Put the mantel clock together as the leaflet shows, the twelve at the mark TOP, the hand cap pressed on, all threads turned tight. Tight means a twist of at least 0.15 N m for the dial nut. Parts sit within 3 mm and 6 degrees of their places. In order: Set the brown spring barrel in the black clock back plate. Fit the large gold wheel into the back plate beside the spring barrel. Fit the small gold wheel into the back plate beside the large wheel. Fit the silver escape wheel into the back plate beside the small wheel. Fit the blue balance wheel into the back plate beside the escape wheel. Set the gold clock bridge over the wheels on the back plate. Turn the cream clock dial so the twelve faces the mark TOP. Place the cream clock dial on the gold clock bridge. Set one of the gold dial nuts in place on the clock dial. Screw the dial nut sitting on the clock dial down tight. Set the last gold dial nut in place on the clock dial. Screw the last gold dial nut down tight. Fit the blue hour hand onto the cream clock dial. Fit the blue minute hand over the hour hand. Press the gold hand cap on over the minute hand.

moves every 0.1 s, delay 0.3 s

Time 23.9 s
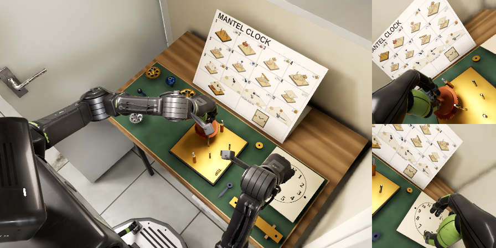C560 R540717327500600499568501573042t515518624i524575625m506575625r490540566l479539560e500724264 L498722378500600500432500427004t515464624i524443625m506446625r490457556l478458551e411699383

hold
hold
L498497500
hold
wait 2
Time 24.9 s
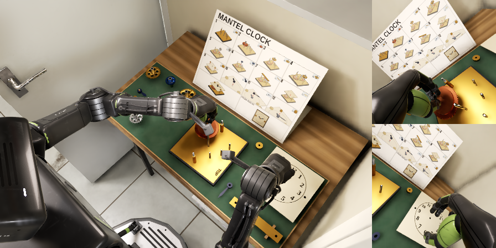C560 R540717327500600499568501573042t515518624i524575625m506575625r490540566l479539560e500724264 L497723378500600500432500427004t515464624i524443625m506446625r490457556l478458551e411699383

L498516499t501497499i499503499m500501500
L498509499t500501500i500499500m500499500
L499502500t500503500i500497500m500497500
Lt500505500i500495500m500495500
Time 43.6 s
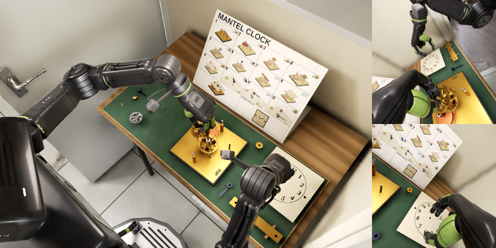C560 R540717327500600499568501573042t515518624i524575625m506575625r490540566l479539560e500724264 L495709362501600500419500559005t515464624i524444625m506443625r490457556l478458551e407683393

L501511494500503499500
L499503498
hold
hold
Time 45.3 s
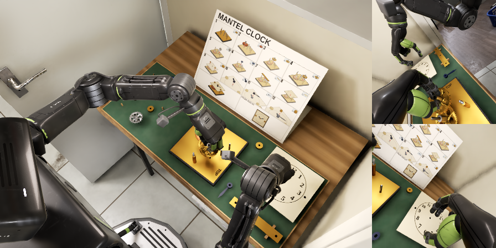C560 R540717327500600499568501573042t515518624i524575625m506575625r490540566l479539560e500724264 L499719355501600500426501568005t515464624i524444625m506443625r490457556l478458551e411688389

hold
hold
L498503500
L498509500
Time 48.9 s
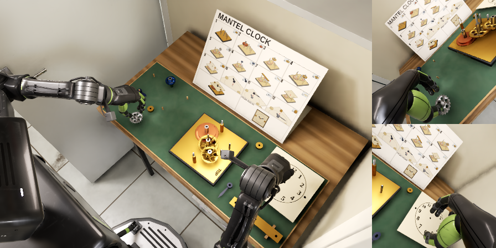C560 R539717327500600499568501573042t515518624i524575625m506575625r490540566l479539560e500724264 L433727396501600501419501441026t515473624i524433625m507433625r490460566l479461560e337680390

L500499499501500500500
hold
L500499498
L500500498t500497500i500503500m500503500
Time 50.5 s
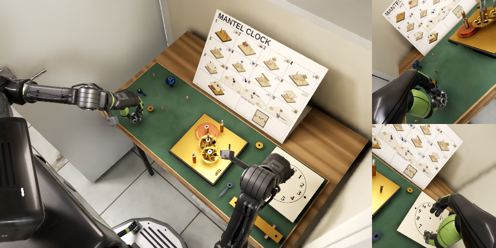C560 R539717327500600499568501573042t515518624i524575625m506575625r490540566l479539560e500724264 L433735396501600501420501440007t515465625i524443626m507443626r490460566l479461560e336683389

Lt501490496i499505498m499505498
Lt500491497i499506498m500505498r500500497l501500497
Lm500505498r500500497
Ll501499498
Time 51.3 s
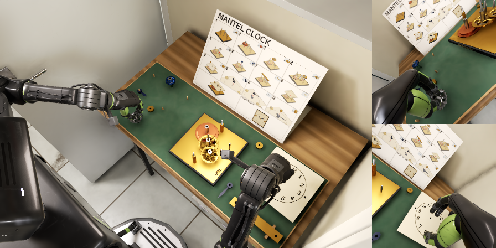C560 R539717327500600499568501573042t515518624i524575625m506575625r490540566l479539560e500724264 L433735396500600501420501440005t516463623i524443625m506444625r490460560l479460554e337683389

hold
L500496498r500499499l500499499
L500492498
L500484498
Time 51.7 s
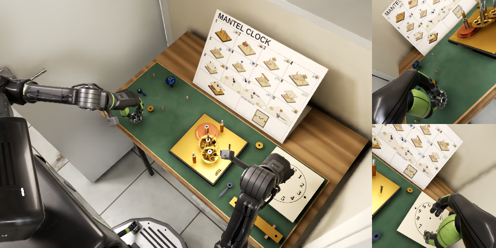C560 R539717327500600499568501573042t515518624i524575625m506575625r490540566l479539560e500724264 L433735396500600501420501440005t516463624i524443625m506444625r490459557l479460553e337683389

L500478498r499499499l500499499
L500480499
L500486499
L500492499
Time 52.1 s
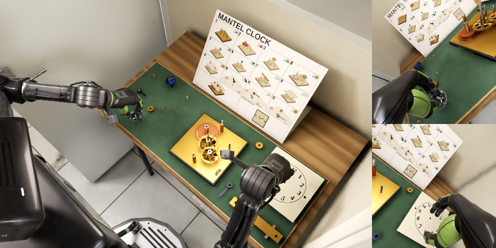C560 R539717327500600499568501573042t515518624i524575625m506575625r490540566l479539560e500724264 L433730396501600501420501440005t516463624i524443625m506444625r490458557l478459552e337682390

hold
hold
hold
L507497495500503500500
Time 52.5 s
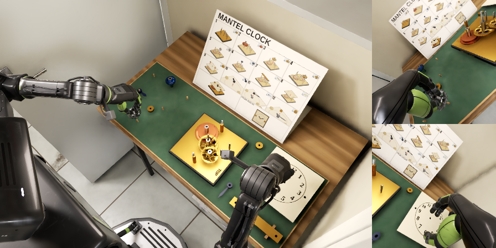C560 R539717327500600499568501573042t515518624i524575625m506575625r490540566l479539560e500724264 L433726396500600501420501440005t516463624i524443625m506444625r490458556l478458551e337681390

L516494490500506500500
L529490484500511500500e529511511
L540486479500516500500
L546484476500518500500
L547484475500519500500
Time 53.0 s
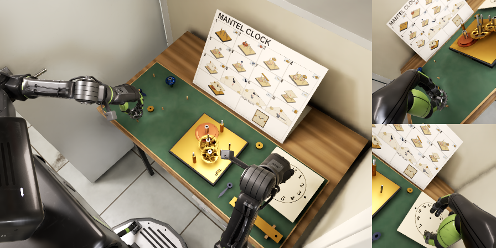C560 R539717327500600499568501573042t515518624i524575625m506575625r490540566l479539560e500724264 L438725393501600501417501445005t516463624i524443625m506444625r490458556l478458551e344684393

L547484474500519500500
L547484474500519499500
L547484475500519499500
L547484475500519499500
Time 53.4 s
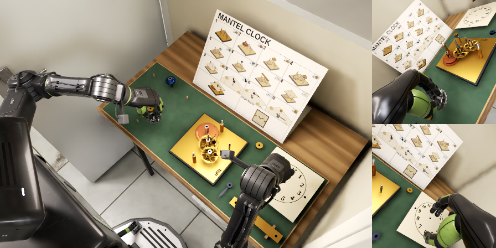C560 R540717327500600499568501573042t515518624i524575625m506575625r490540566l479539560e500724264 L458719383500600501405500470005t515463623i524443625m506444625r490458556l478458551e366689397

L547483475500519500500
L547484475500519500500
L545488475500518499500t499492498r500499500
L544495476500518499500
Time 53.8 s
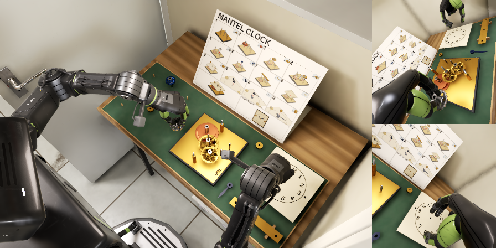C560 R540717327500600499568501573042t515518624i524575625m506575625r490540566l479539560e500724264 L478713373501600500400501497005t515463623i524443625m506444625r490458556l478458551e389688397

L541508478500516499500
L537520480500515499500e534503482
L526521486500511499500e523504486
L515514492500507499500
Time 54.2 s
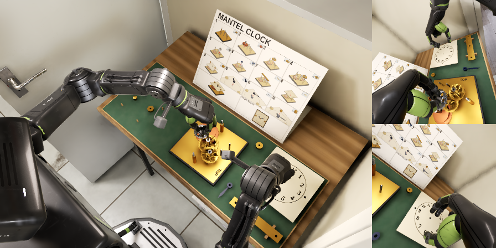C560 R540717327500600499568501573042t515518624i524575625m506575625r490540566l479539560e500724264 L498709362500600500403500525005t515464624i524444625m506444625r490457556l478458551e409686391

L506506496
hold
L498499500
hold
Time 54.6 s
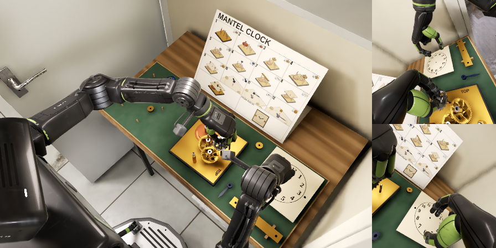C560 R540718327500600499568501573042t515518624i524575625m506575625r490540566l479539560e500724264 L509717357500600500408500539005t515464624i524444625m506443625r490457556l478458551e416687386

hold
hold
L498499501
hold
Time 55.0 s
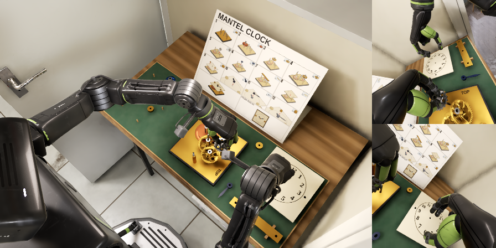C560 R540717327500600499568501573042t515518624i524575625m506575625r490540566l479539560e500724264 L509717356501600500408501538005t515464624i524444625m506443625r490457556l478458551e416687386

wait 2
L498503499
L498507499
L498508499
L499507500
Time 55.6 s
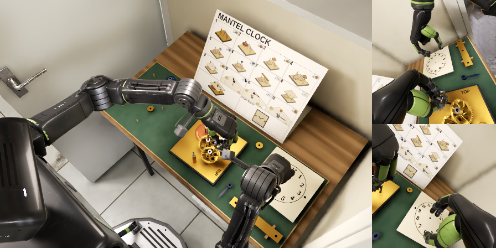C560 R540717327500600499568501573042t515518624i524575625m506575625r490540566l479539560e500724264 L509718357501600500408501538005t515464624i524444625m506443625r490457556l478458551e416688386

hold
hold
hold
hold
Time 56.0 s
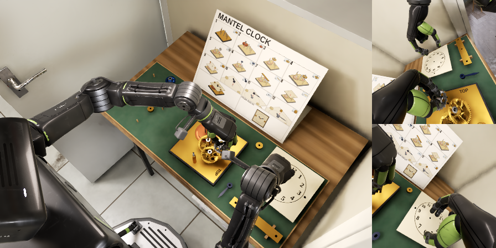C560 R540717327500600499568501573042t515518624i524575625m506575625r490540566l479539560e500724264 L509721357501600500408501538005t515464624i524444625m506443625r490457556l478458551e415690386

L498503500t501491497
L498509500
L497516500
L497520500t500493498i499503499m500504499
L498517500t500498500i500501500m500501500
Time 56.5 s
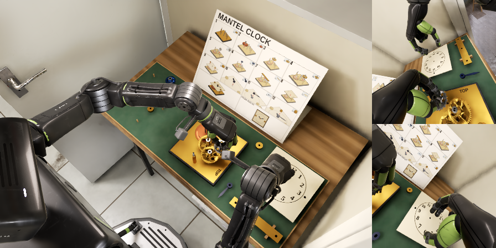C560 R540717327500600499568501573042t515518624i524575625m506575625r490540566l479539560e500724264 L509723357501600500408501538005t515463624i524444625m506443625r490457556l478458551e415691386

L498509499t500501500i500499500m500499500
L498503499t500503500i500497500m500497500
Lt500505500i500495500m500495500
Lt500507500i500493500m500492500r500502503l501502502
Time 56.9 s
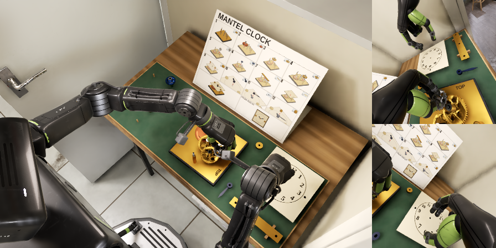C560 R540717327500600499568501573042t515518624i524575625m506575625r490540566l479539560e500724264 L508730357501600500408501538006t515464624i524443625m506443626r490457556l478458551e414694385

Lt500505500r500503504l501503503
L499499500m500497500r500502507l500501504
Ll500501503
L499498500t500502500i500497500m500499500r500500504
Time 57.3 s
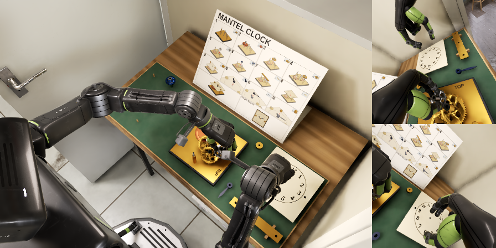C560 R540717327500600499568501573042t515518624i524575625m506575625r490540566l479539560e500724264 L508731357501600500408501538019t515470624i524437625m506436625r490458558l478460552e414694385

L499492500l501500502
L499483500t500502500r500500502l501500502
L498473500m500499500
L496469503500499500500l500500502
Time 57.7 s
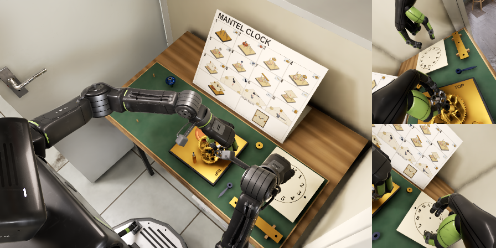C560 R540717327500600499568501573042t515518624i524575625m506575625r490540566l479539560e500724264 L508731357501600500408501538024t515472624i524434625m506434625r490460564l478461556e414694385

L490472516500493500500
L482481530500486500500
L475492540500482500500
L473501543500481500500e467499515
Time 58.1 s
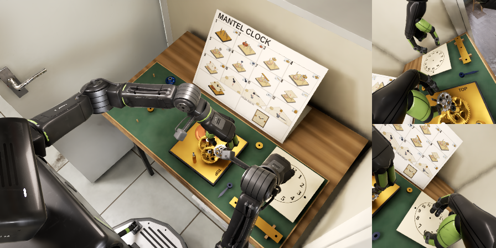C560 R540717327500600499568501573042t515518624i524575625m506575625r490540566l479539560e500724264 L508720358501600500407501537026t515473624i524432625m506432625r490460566l479461558e413689388

L473506544500480500500
L474506544500480500500
L473506544500480500500
L474505544500480500500
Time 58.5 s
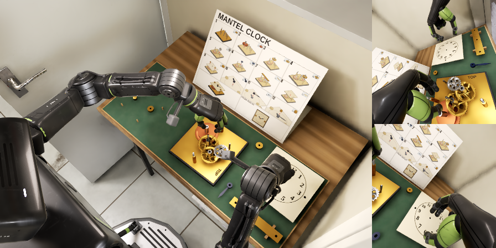C560 R540717327500600499568501573042t515518624i524575625m506575625r490540566l479539560e500724264 L498717375501600500401501511026t515473624i524432625m506432625r490460566l478461559e400688394

L474506544500480500500
L473506544500480500500
L473506544500480501500
L474506544501480501500
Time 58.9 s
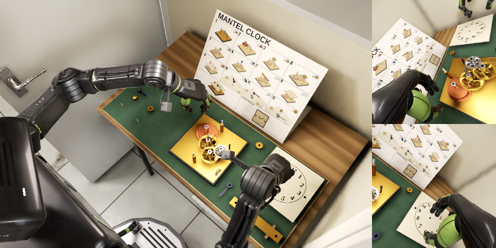C560 R540717327500600499568501573042t515518624i524575625m506575625r490540566l479539560e500724264 L487720394501600500402501481026t515473624i524432625m506432625r490460566l478461559e387690397

L474505544501480500500
L474506543500480500500e484497502
L475505542500480500500e488496502
L477504539501482500500e492497501
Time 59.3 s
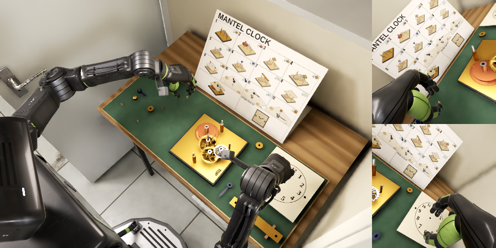C560 R540717327500600499568501573042t515518624i524575625m506575625r490540566l479539560e500724264 L476723414501600500412501453026t515473624i524432625m506432625r490460566l478461559e378690398

L482503529501487500500
L489502517500492500500
L495500508500496501500
L498499502501498501500
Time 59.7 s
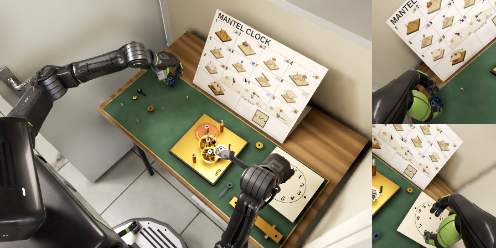C560 R539717327500600499568501573042t515518624i524575625m506575625r490540566l479539560e500724264 L466726432501600500428501430026t515473624i524432625m506432625r490460566l478461559e373688398

hold
hold
hold
hold
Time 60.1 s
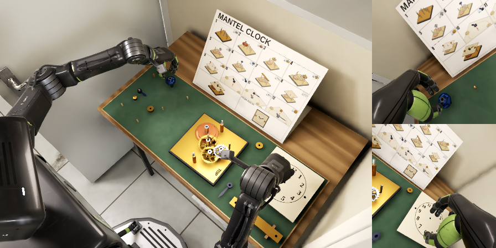C560 R540717327500600499568501573042t515518624i524575625m506575625r490540566l479539560e500724264 L464726435500600501432501426026t515473624i524432625m506432625r490460566l478461559e373688398

L501499498
hold
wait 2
L500503498t501498500m500501500
L500508498t501494499i500503500m500503499r500500499l500500499
